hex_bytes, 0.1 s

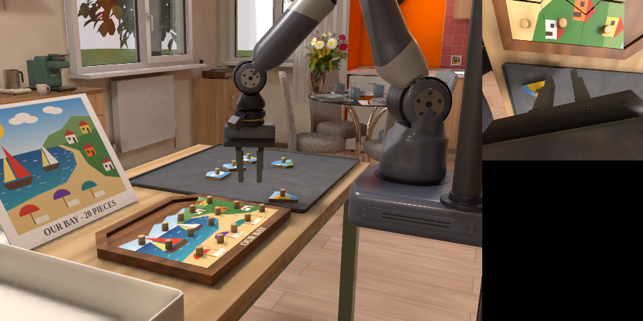R 20 306 1067, 1 100 0, -100 1 9, 30. Base. Camera 376, 0 24 97, 100 0 0

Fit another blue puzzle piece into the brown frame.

7537248207FD807962B9D800800800
